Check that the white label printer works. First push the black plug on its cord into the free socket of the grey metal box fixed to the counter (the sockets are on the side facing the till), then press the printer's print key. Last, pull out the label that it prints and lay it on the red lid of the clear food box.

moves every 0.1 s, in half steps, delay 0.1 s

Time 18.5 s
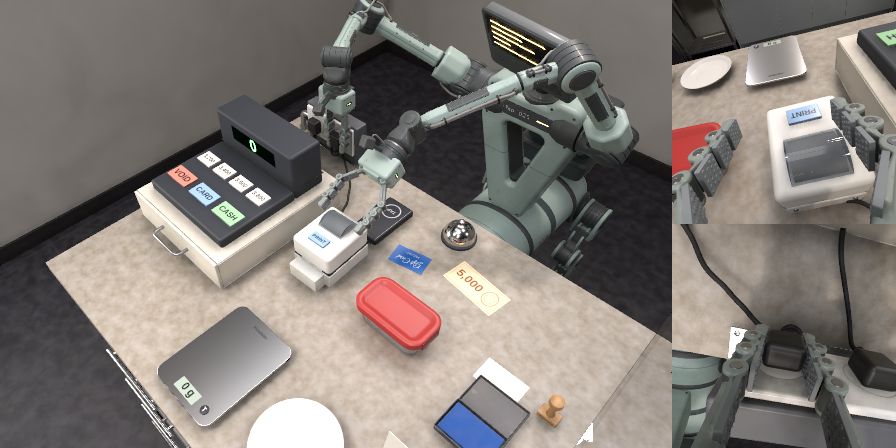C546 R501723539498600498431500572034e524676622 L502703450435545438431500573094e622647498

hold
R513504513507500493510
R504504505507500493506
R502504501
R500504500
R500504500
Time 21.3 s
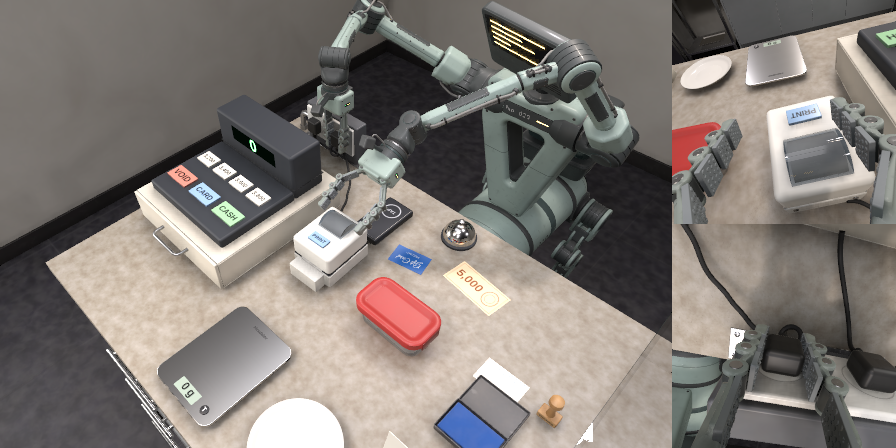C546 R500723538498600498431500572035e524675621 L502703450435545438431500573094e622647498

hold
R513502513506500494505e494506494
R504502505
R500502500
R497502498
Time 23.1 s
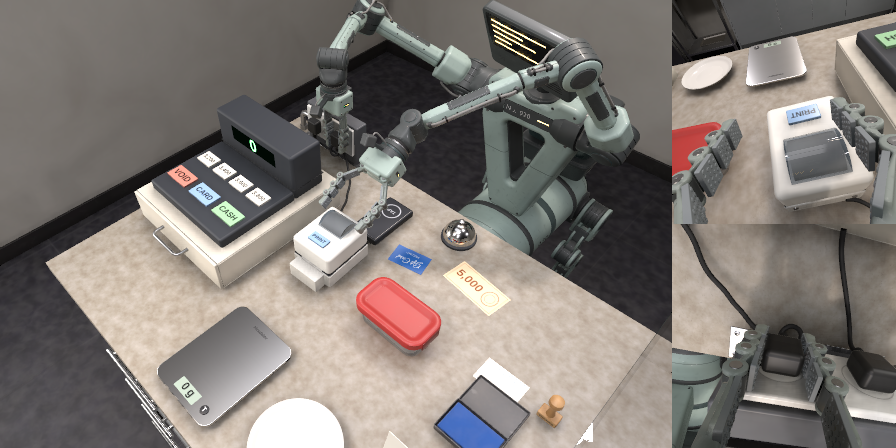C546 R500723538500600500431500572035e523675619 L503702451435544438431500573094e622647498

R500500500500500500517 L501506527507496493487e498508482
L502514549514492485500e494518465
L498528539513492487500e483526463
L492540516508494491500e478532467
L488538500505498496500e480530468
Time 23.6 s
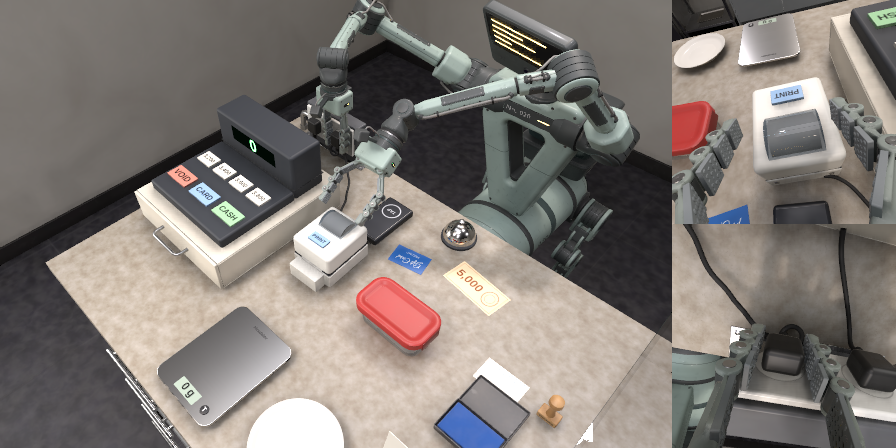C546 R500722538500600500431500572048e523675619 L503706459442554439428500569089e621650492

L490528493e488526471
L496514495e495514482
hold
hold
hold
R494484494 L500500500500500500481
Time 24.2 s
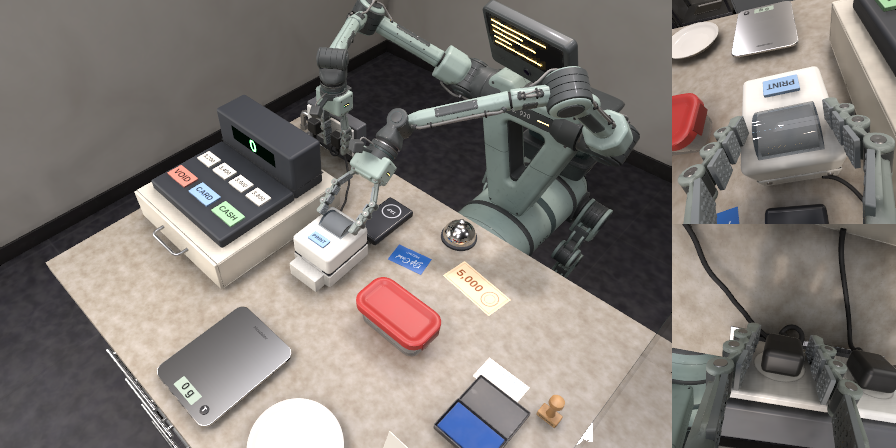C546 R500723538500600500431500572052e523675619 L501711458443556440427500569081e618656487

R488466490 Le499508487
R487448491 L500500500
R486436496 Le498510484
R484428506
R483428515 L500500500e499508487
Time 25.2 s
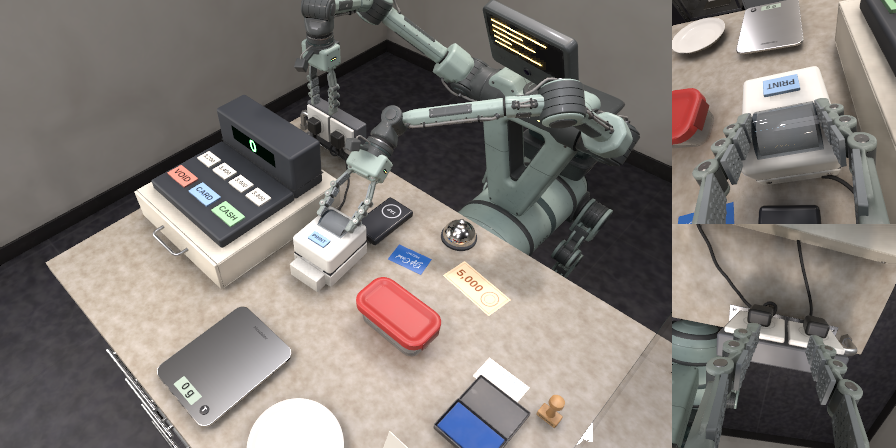C546 R493694546501600500431500572052e529665616 L500712459448556436422500563066e614660484

R492474538500500500500e517486518 L492498502500474500500e461538516
R496486521 L493498503499476502500e464536519
L496498502499480502500
L497498501501484503500
L497498501501490503500e486518507
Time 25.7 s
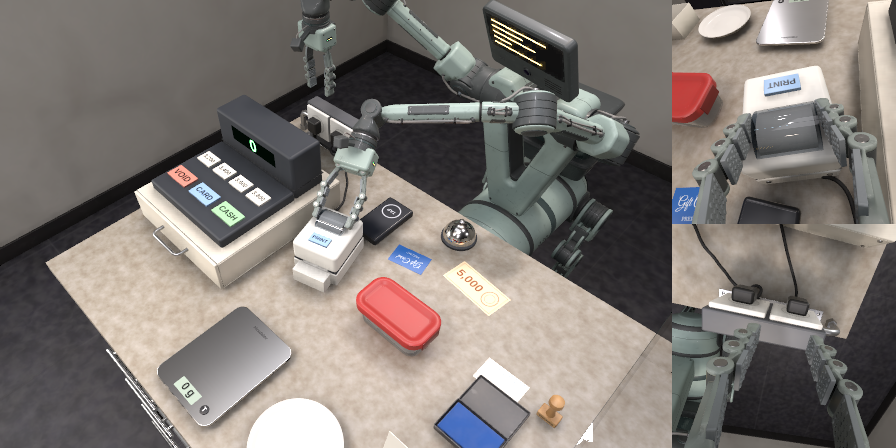C546 R491688554501600500431500572052e533661620 L498712460463556426411501546066e604669489

hold
hold
hold
L500498500499498502515
hold
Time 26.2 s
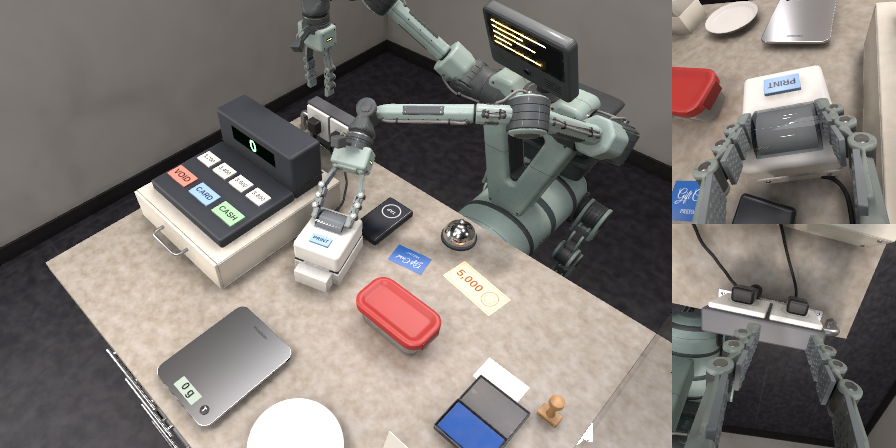C546 R491688554500600500431500572052e533661620 L498712460466557425409501542066e603672490

hold
hold
hold
hold
hold
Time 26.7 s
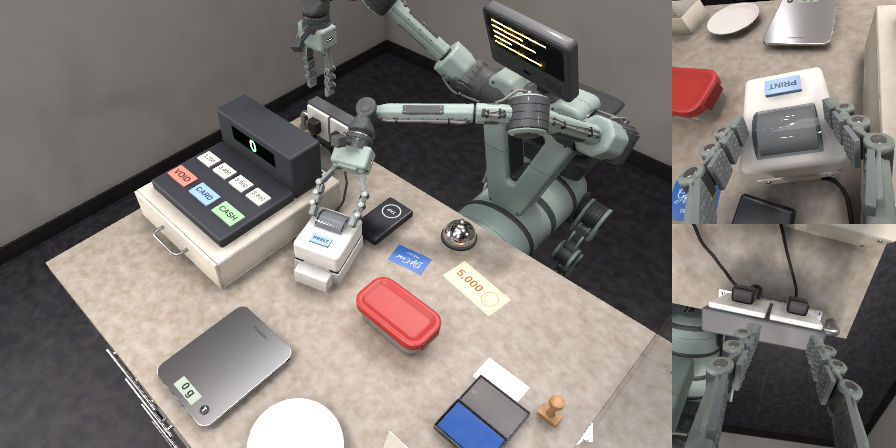C546 R491688554500600500431500572052e533661619 L498711460466556424409500541081e602672490

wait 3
L500496500
L498476499
L500458493500504500500
L501464465503522499500
L501480436505540496500
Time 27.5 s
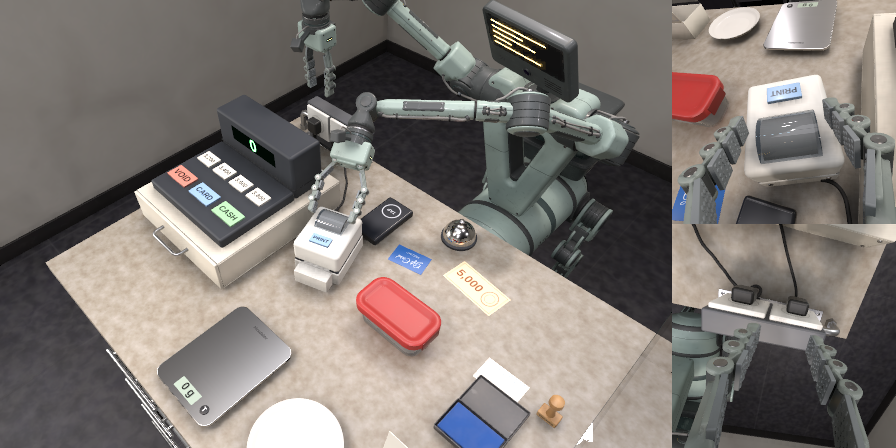C546 R491688554500600500431500572052e533661619 L498707459465556425410501543081e603671491

L503496421505550496500
L502506423507552497500
L504514436507544497500
L501522451504534498500
L500528474501520498500
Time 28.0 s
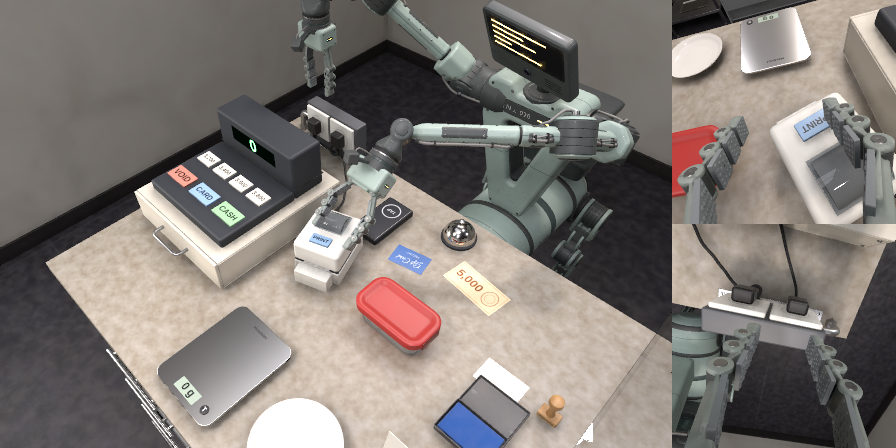C546 R491688554500600500431500572052e533661620 L498706440440561448435500576081e620670466

L501528491
L500524500
L500518500
L500512500
hold
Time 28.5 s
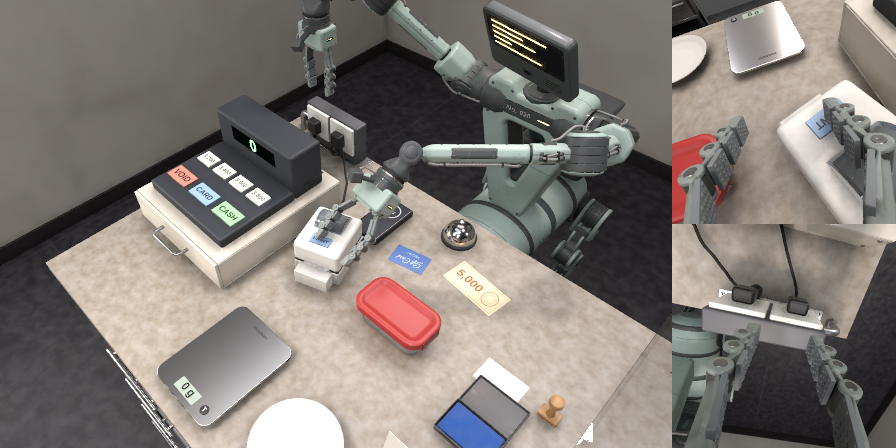C546 R491688554500600500431500572052e533661619 L499712437435561454442500582081e623674460

hold
hold
hold
hold
L498490499504498498495
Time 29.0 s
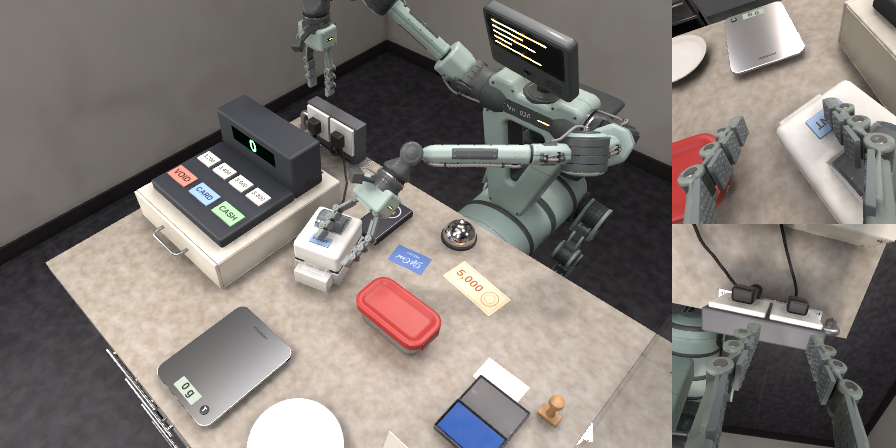C546 R491688554500600500431500572052e533661619 L499712437435561454442499581081e623674460

L494472494512496500500
L485478483534492510500
L477498473556488520500
L472510465566486526500
L471510464568486527500
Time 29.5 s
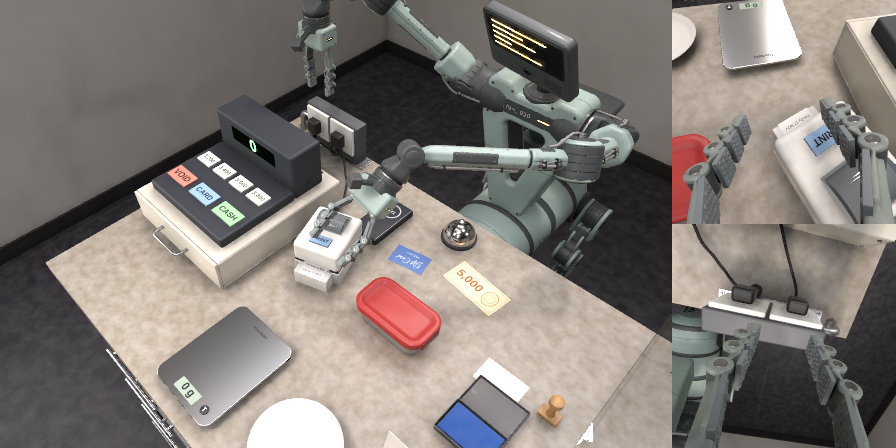C546 R491688554500600500431500572052e533661619 L495708434433567467438475574076e621679459

L471510467571486527500
L470514469569486526500
R500500500 L471530474563486524500
L475542484558486521500
L479546489546488518500
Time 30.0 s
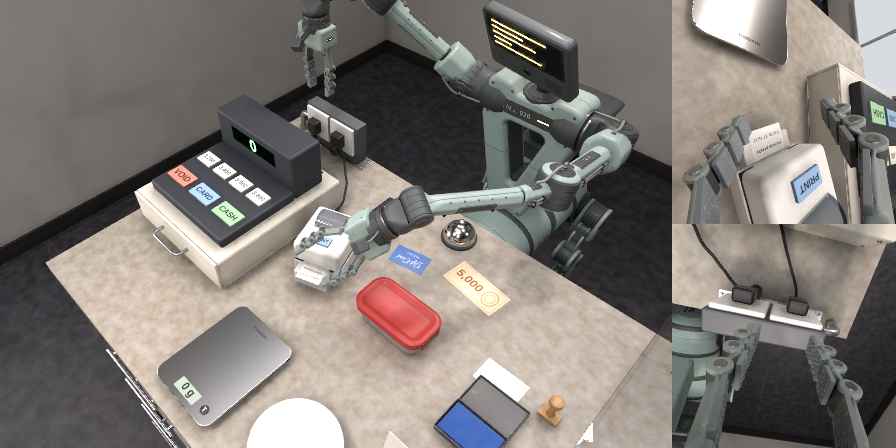C546 R491688554500600500431500572052e533661620 L488713425420559500444423531076e613696459

L485540493532492513500
L492522497516496505500
L498506499
L499498502500500500500
hold
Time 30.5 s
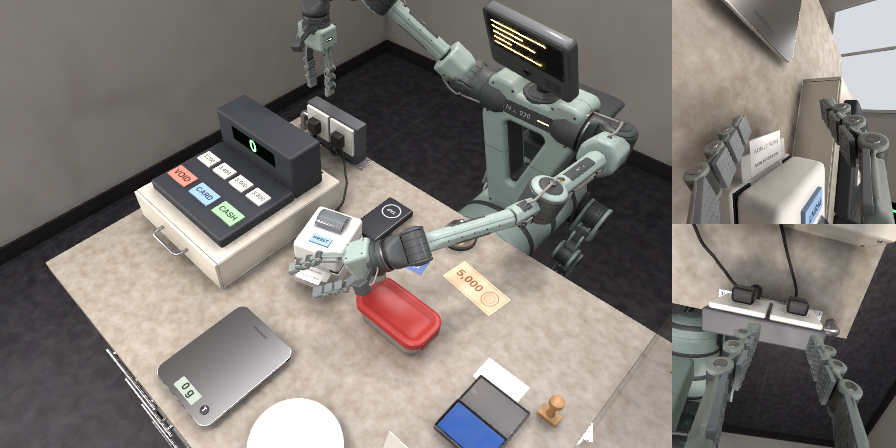C546 R491688554500600500431500572052e533661619 L484721424414550510450414505076e610704460

hold
hold
hold
L500508507500504500500
L500514514500508500500
L500510514500508500500
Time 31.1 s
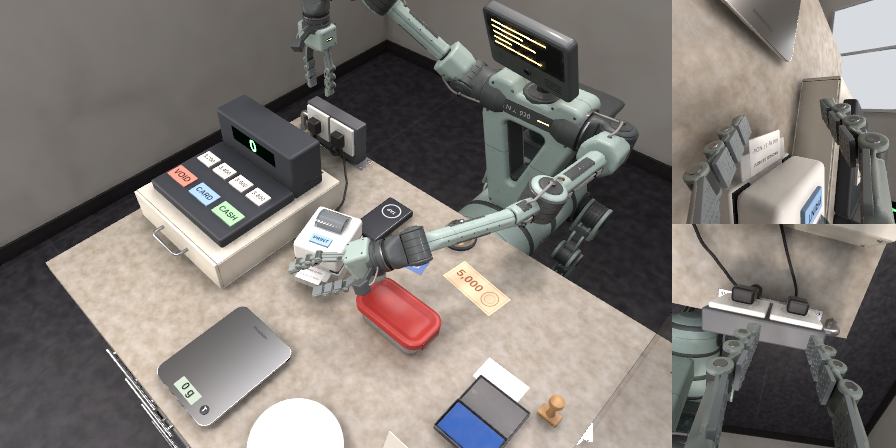C546 R491688554500600500431500572052e533661619 L484722424414550511450413506076e610705460

L501504513500506500500
L502502508500506500500
L502500504
L500500504
hold
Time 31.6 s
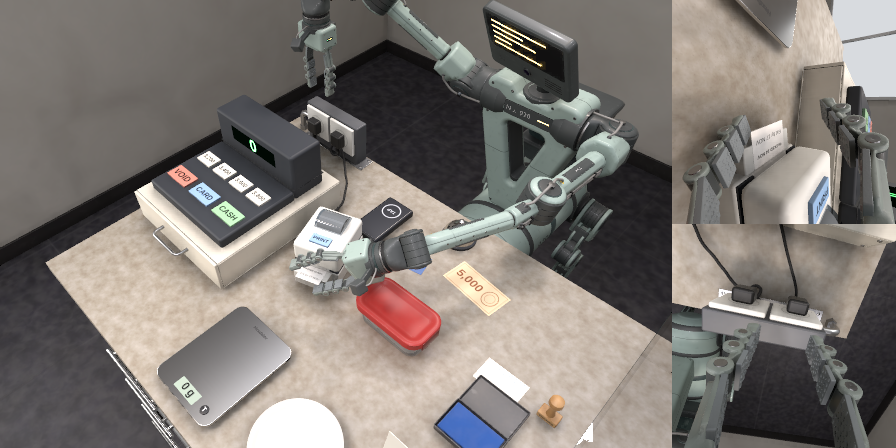C546 R491688554500600500431500572052e533661619 L484723427415550516451413509076e610706460

hold
L499500502500500500460
L499500502500500500460
L500500500500500500460
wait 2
L500500500500500500460
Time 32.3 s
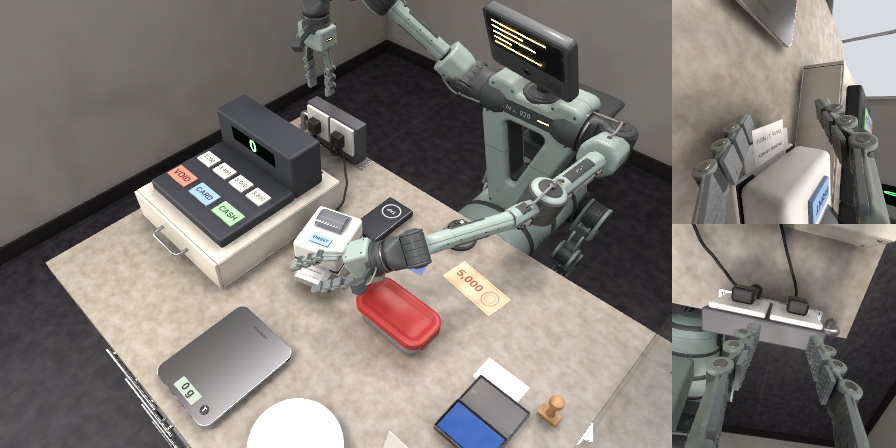C546 R491688554500600500431500572052e533661619 L484723427415550516451413509061e610706460

L500500500500500500460
L500500500500500500460
hold
hold
hold
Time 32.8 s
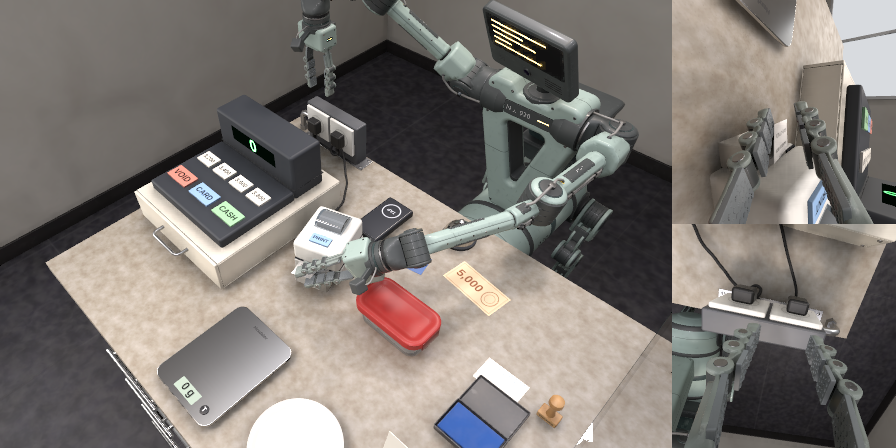C546 R491688554500600500431500572052e533661619 L484723428415550516451413509018e610706460

hold
hold
hold
L504490483499492502500
L508478465498486503500
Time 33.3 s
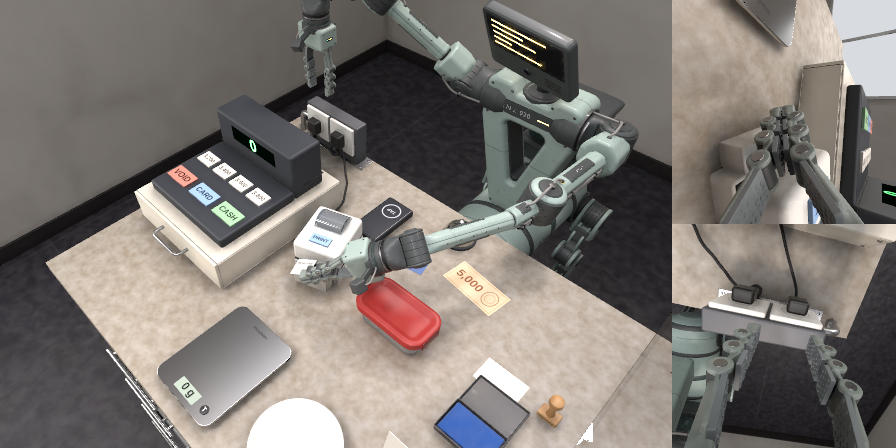C546 R491688554500600500431500572052e533661619 L484723427415550515451413509000e610706460

L528468456498494503500
L548464455496502502500
L565464451495508504500
L574468452497514505500
L579478456497516505500
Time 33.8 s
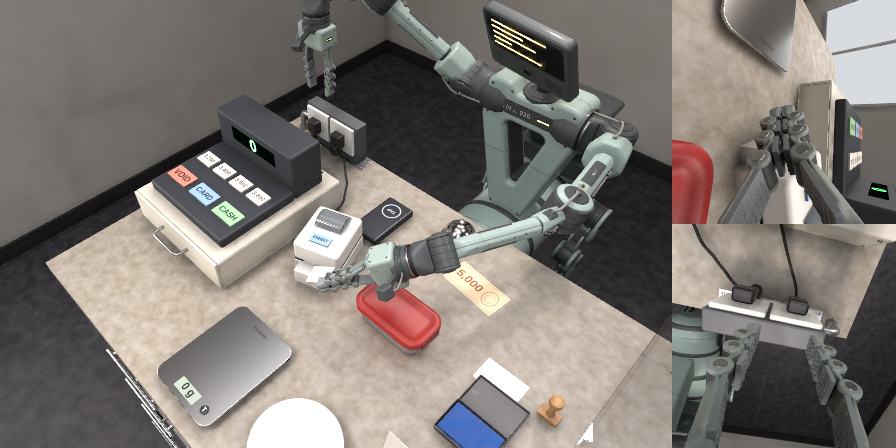C546 R491688554500600500431500572052e533661620 L496714415413547512454412511000e620703451

L582486458495516504500
L584494459495516504500
L583500461497516505500
L575506465497514505500
L564514467497512505500
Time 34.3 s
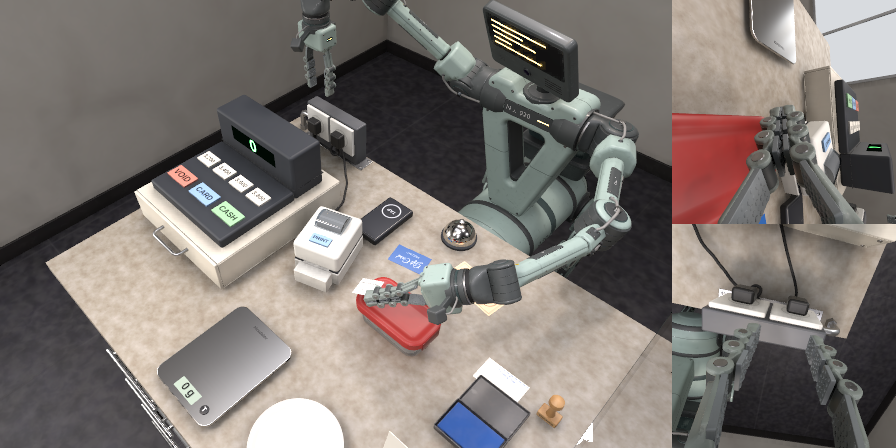C546 R491688554500600500431500572052e533661619 L519711403413544523460411521000e635705441

L547518475498510503500
L535520482499506502500
L525518487
L519514489497502501500
L509508494
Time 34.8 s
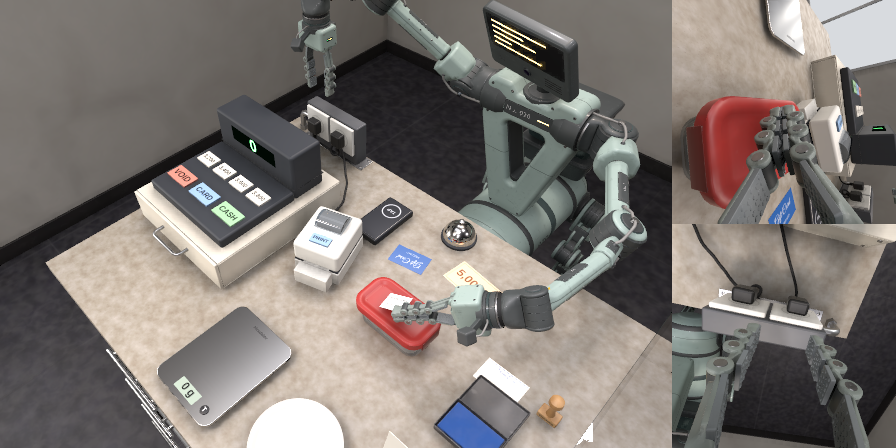C546 R491688554500600500431500572052e533661619 L530716397414542527464410525000e643709437

hold
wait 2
L500500500500500500510
L500500500500500500508
hold
hold
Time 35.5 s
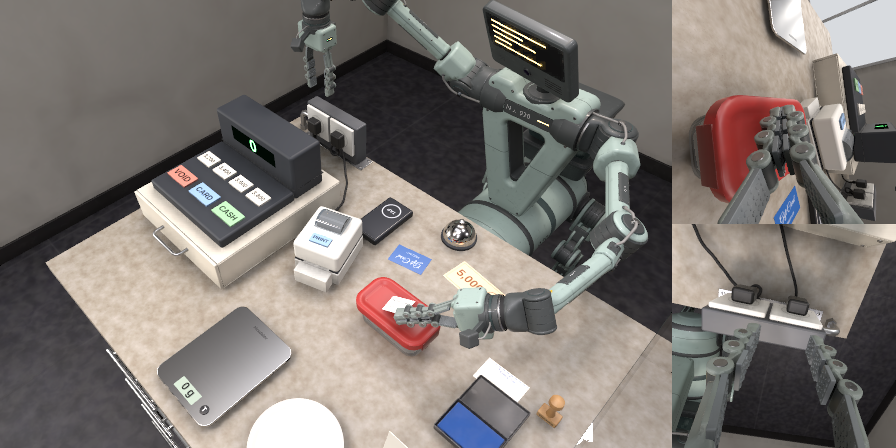C546 R491688554500600500431500572052e533661619 L531717397414542527464410526000e644710437

hold
hold
hold
L505500496499498494500
L511500490498494489500
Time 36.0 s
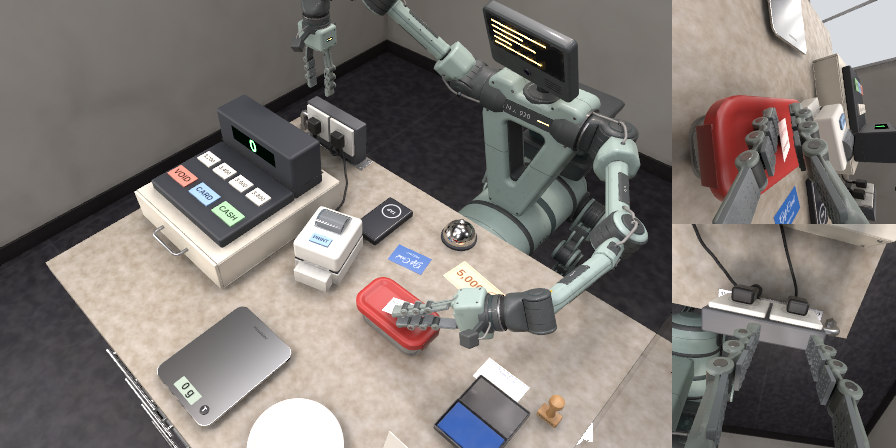C546 R491688554500600500431500572052e533661619 L531717397414543527464411526014e644710437

L517498485495492485500
L521494483496492483500
L525480480496490483500
L526466481497490486500
L519472489497494493500
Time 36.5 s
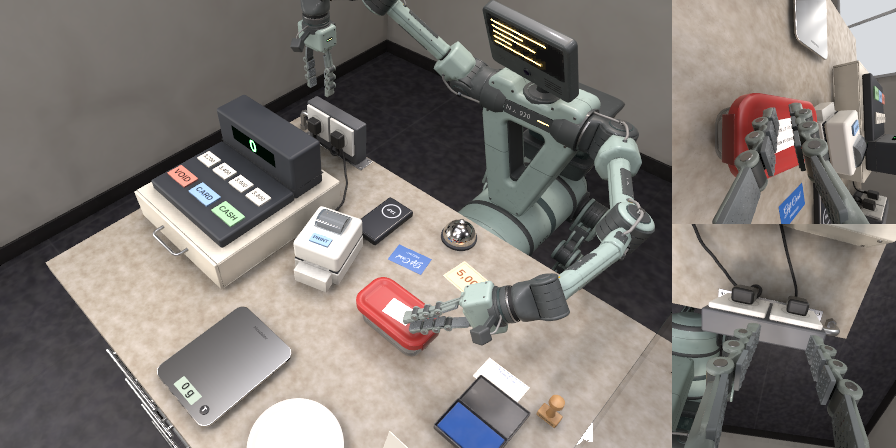C546 R491688554500600500431500572052e533661619 L537714392419556519449418526014e645704437

hold
hold
hold
L504458498500490496540
L506418494500480493540
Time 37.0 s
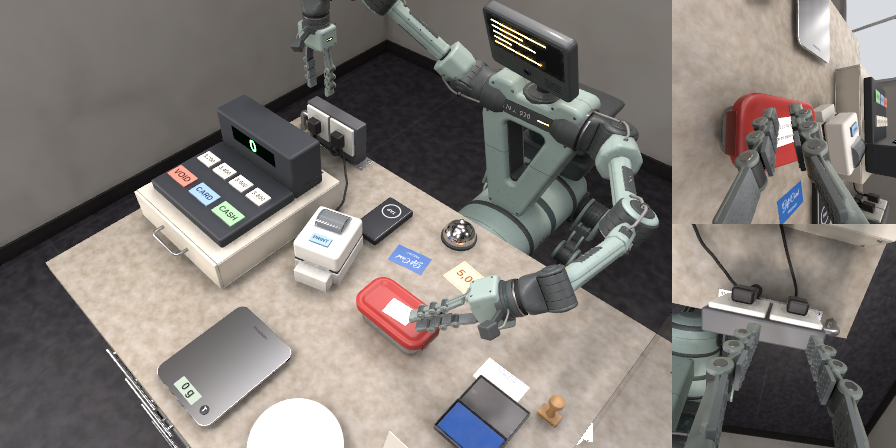C546 R491688554500600500431500572052e533661619 L538711391420558516447419525014e646701438

L507402497497474493540
L506416494499474494540
L503450495499484497540
L501484498500496500534
L501500498500500500500
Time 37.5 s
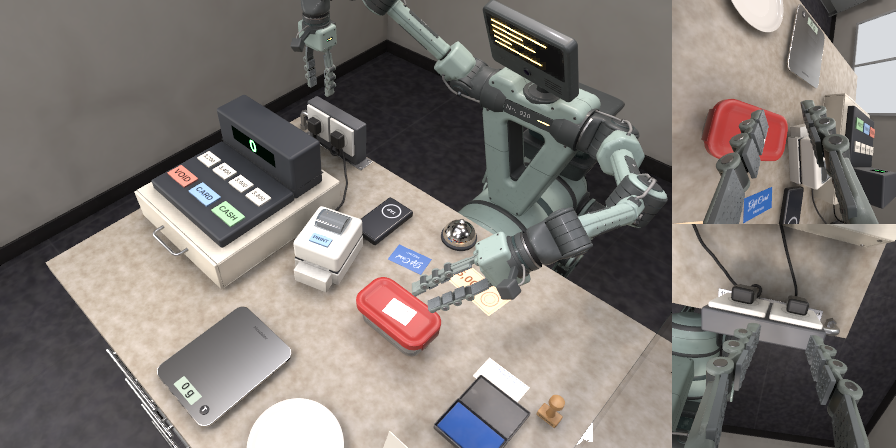C546 R491688554500600500431500572052e533661619 L540691390421562501439422515046e646688441

hold
hold
hold
hold
hold
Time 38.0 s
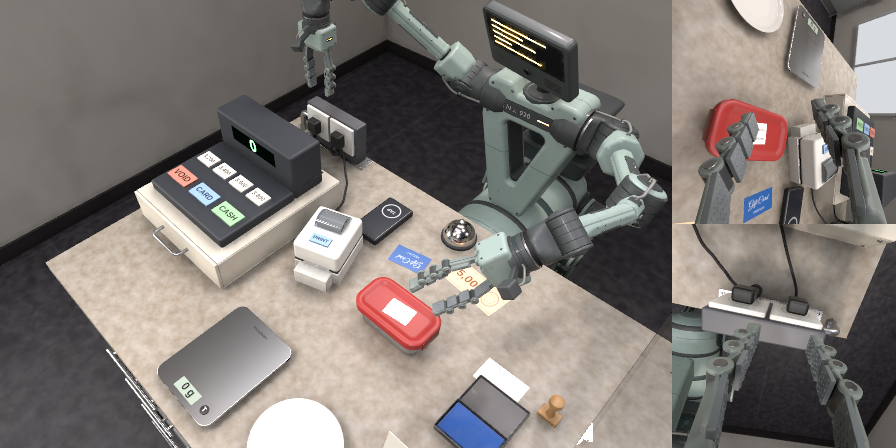C546 R491688554500600500431500572052e533661619 L540691390421562501439422515060e646688441

hold
hold
hold
hold
hold
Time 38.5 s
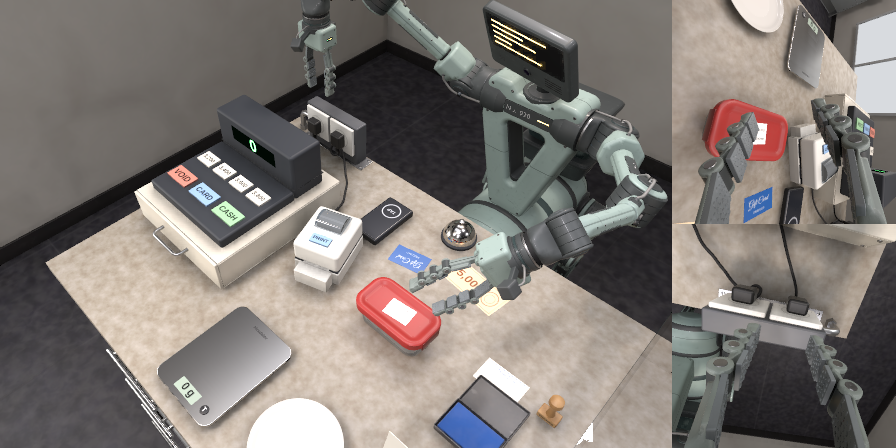C546 R491688554500600500431500572052e533661619 L540691390421562501439422515060e646688441

done
